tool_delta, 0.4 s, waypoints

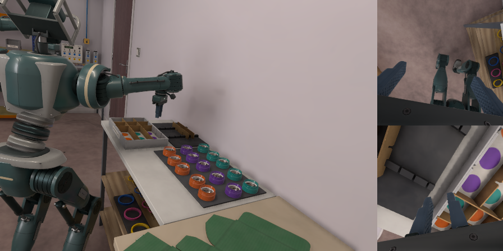R -122 394 1385, 0 100 -1, -29 0 -96, 25. L -737 198 1332, 0 100 0, 99 0 -10, 110. Base. Camera 499, 4 30 95, 99 -15 0

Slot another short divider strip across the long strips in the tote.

R553441496500500552500 L500500500 B500500500
